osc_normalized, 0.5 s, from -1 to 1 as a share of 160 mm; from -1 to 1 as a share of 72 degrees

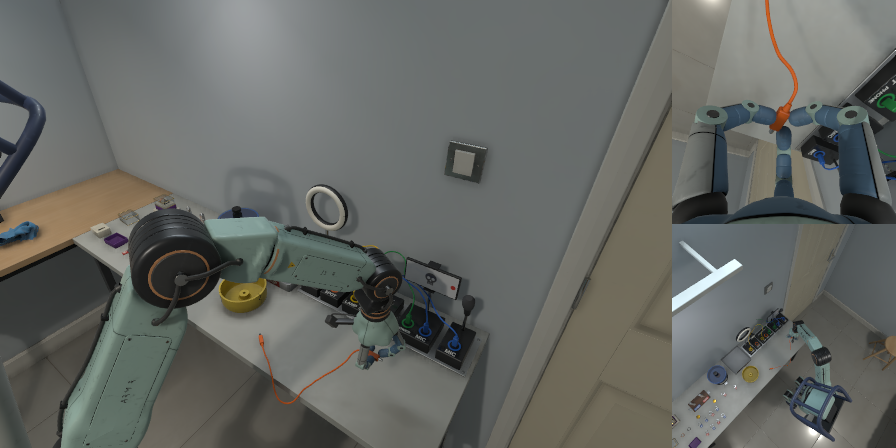R 442 -208 122, 8 0 -100, 100 1 8, 16, tips 0 -18 132, 13 7 131, -13 7 132. Base. Camera -42 -449 818, 68 49 -54, 58 -82 -1

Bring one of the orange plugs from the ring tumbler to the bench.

[0.005, -0.404, -0.494, 0.004, 0.019, 0.001, 0.99, 0.000, 0.000, 0.000, 0.000, 0.000, 0.000, 0.000, 0.000, 0.000, 0.000, 0.000, 0.000]
